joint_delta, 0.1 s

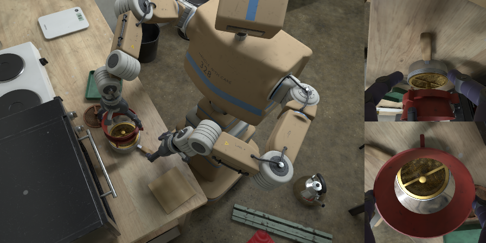R joints 132 -2 -133 68 -62 51 -149, 480 -135 929, 0 2 -100, 60 -80 -1, 124, tips 0 -74 146, 0 67 146. L joints 99 21 -80 96 -66 5 3, 441 13 896, 13 -55 -83, 97 25 -1, 62, tips 0 40 146, 0 -39 147. Torso joints 369. Base. Camera 698 357 1823, -38 -33 -87, -72 69 5

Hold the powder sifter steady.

R499494498494500504500485t500536507i500449499 L499504500499501502497500t500500500i500500500
